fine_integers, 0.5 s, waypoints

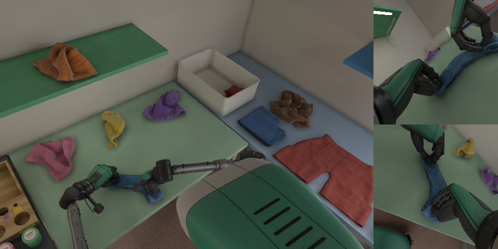R 465 -62 24, -22 2 -97, 97 -7 -22, 5, tips 16 39 122, 21 58 124, 4 60 124, -13 58 122, -28 60 109. L 610 16 20, 15 -49 -86, -27 82 -51, 0, tips 15 -40 124, 21 -53 125, 4 -53 125, -13 -49 122, -28 -50 109. Base. Camera 9 265 1015, 48 -50 -72, -65 -75 9
46538,-6172,2398,-21745,-20201,2307,526,1583,3897,12200,2099,5841,12409,414,6005,12385,-1262,5755,12179,-2759,5956,10931,60980,1605,1972,-4615,29207,-8052,0,1537,-3955,12357,2141,-5290,12498,399,-5317,12468,-1262,-4853,12188,-2804,-5005,10934,0,0,0

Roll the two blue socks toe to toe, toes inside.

46208,-6146,2761,-20621,-19176,3921,2527,1515,2746,12455,2100,6779,12577,413,6780,12558,-1263,6600,12176,-2760,6796,10932,60886,1592,1841,-4618,29213,-8057,0,1507,-3781,12436,2141,-5281,12494,401,-5311,12470,-1262,-4846,12189,-2799,-5001,10934,0,1,1
